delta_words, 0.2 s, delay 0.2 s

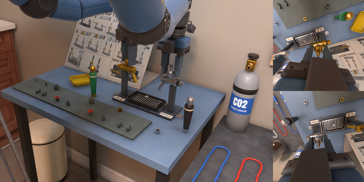R 130 361 848, 0 100 0, -84 0 55, 36. L -13 361 939, 0 100 0, -50 0 86, 36. Base. Camera 1360, 2 46 89, 100 -4 0

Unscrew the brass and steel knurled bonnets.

R up 1 cw 25 L up 1 cw 25 B500500500
